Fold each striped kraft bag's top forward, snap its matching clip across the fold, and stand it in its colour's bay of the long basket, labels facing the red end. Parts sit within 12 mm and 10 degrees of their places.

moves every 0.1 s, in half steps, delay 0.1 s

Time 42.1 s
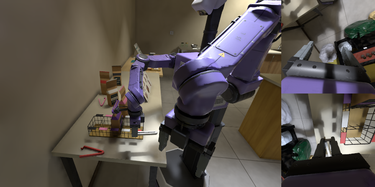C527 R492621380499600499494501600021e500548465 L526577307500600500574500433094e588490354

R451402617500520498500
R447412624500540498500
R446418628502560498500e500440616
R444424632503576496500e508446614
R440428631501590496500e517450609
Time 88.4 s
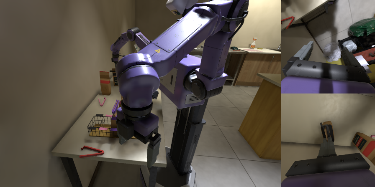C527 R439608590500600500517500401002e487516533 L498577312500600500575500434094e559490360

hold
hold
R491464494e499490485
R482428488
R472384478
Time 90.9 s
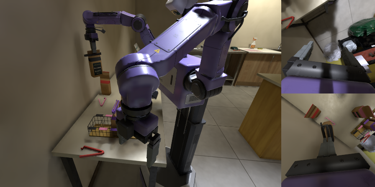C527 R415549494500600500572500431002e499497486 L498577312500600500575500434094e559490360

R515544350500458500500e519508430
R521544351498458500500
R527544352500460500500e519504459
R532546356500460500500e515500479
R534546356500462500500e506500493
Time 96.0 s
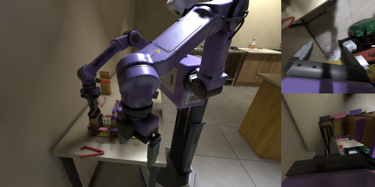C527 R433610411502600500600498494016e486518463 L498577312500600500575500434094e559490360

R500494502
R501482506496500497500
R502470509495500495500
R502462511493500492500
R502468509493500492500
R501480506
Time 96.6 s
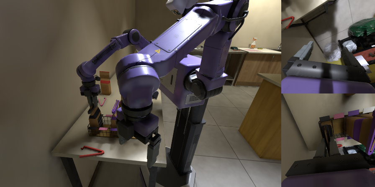C527 R433606413505600497600495494016e486516467 L498577312500600500575500434094e559490360

hold
hold
hold
R500500500500500500512
hold
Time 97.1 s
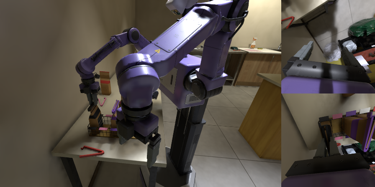C527 R433604413506600495600494494016e486515468 L498577312500600500575500434094e559490360

hold
hold
R498488498501500504500
R498464491506500509500
R499440487510502512522
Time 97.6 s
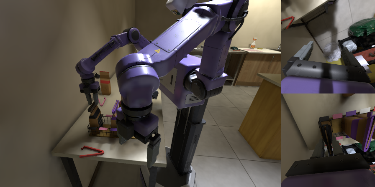C527 R433602413504600496600496494028e487514468 L498577312500600500575500434094e559490360

R500428490508502510500
R501434494
R500460500
hold
hold
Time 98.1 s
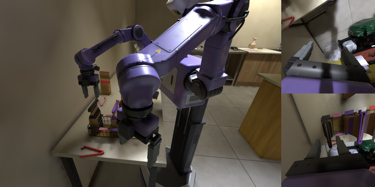C527 R433591411500600500600500493050e491511467 L498577312500600500575500434094e559490360

R500500500
hold
hold
hold
hold
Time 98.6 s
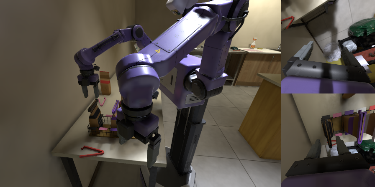C527 R433591411500600500600500493050e491511467 L498577312500600500575500434094e559490360

R495504534500516500500
R490508569500534500527
R481514610500562500500
R476518634500582500500
R470524643500602500500
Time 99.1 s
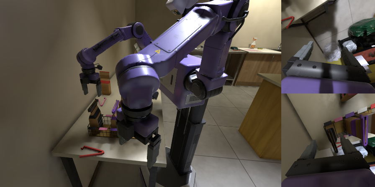C527 R430593426500600500593500464077e493506473 L498577312500600500575500434094e559490360

R469528641500610500500
R469534630500616498500
R470538623500616498500
R472542617500616498500
R474546613500616500500
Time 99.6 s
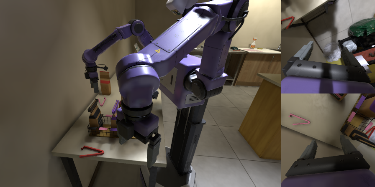C527 R423600454500600499535499406077e492504478 L498577312500600500575500434094e559490360

R477552612502616500500e483518494
R480558608502616500500e477524493
R484564607502616500500e471528494
R486570607500616500500e465532503
R491578611500616500500
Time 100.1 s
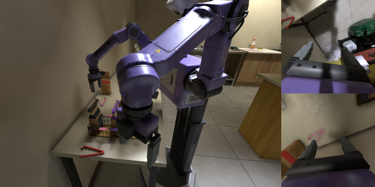C527 R419613478500600499450500413077e487509478 L498577312500600500575500434094e559490360

R493588613500614500500
R491594611502606500500
R491596604502594500500
R489584583502570500500
R489566561502548502500
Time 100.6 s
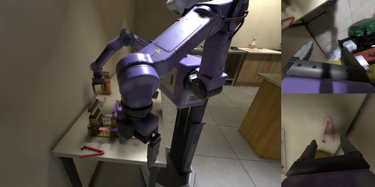C527 R417632500501600500404501471077e476521483 L498577312500600500575500434094e559490360

R491538533500524502500
hold
hold
R500500500
hold
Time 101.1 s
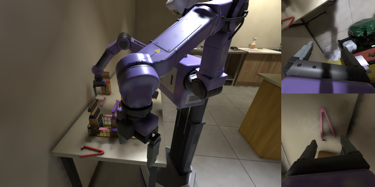C527 R416637505500600499402500482077e473524485 L498577312500600500575500434094e559490360

R500504502
R500524510
R498548520502500500500
R499566524
R499570522
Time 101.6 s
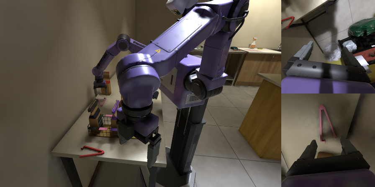C527 R415644507500600500402500482077e470529487 L498577312500600500575500434094e559490360

R499560514
R501548506
R500528500
hold
hold
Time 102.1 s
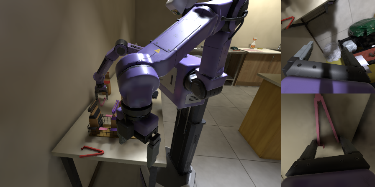C527 R415653509500600500402500481077e468536488 L498577312500600500575500434094e559490360

hold
R500500502500500500461
hold
hold
R500500500
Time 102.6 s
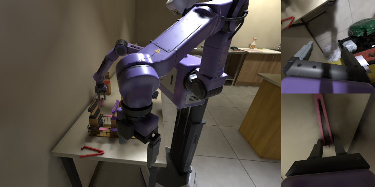C527 R415653509500600500402500481038e468536489 L498577312500600500575500434094e559490360

hold
hold
hold
R500500500500500500497
hold
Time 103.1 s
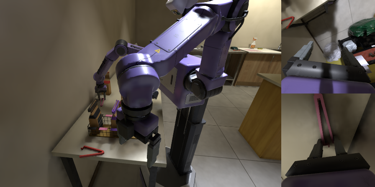C527 R415653509500600500402500481036e468536489 L498577312500600500575500434094e559490360

R500500500500500500497
hold
R500500500500500500497
hold
R500500500500500500497
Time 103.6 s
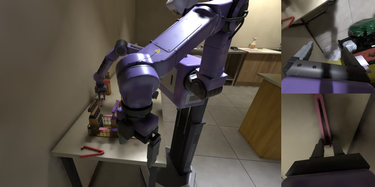C527 R415653509500600500402500481030e467536489 L498577312500600500575500434094e559490360

hold
R500500500500500500497
hold
R500500500500500500497
hold
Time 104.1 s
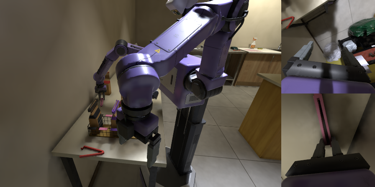C527 R415653509500600500402500481021e467536489 L498577312500600500575500434094e559490360

R500500500500500500497
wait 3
R506482493500494500500
R514452482500482500500
R525416466500462500500
R536384454498444500500e554400475
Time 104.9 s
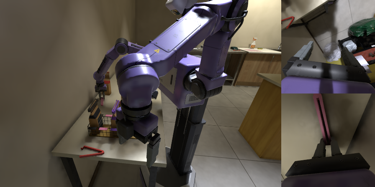C527 R417647507500600500404500473021e470529487 L498577312500600500575500434094e559490360

R544368444498426498500e570388476
R550360437498412498500e582388480
R553364431499400496500
R556368428499392496500
R559376420499386496500
